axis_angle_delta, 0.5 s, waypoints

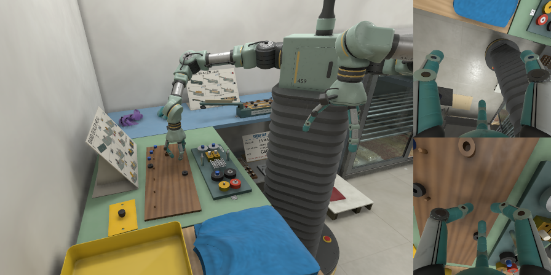R 340 -537 56, 1 0 -100, -49 87 0, 37, tips 0 -27 146, 23 13 146, -23 13 147. L 429 123 363, 0 0 -100, 0 -100 0, 142, tips 0 82 147, 71 -41 147, -71 -41 147. Base. Camera 1131 125 674, -76 -47 -46, -51 86 -4

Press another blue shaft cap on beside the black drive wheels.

right position: 0.4 0.0 -0.2; rotation: 0.18 0.98 -0.04 0.3; gripper: 3.7; thumb: 0.0 0.0 0.0; index: 0.0 0.0 -0.1; middle: 0.0 0.0 0.0
left position: 0.5 -0.1 -0.2; rotation: 0.34 0.94 0.07 0.2
base: -5.1 -3.9 6.6
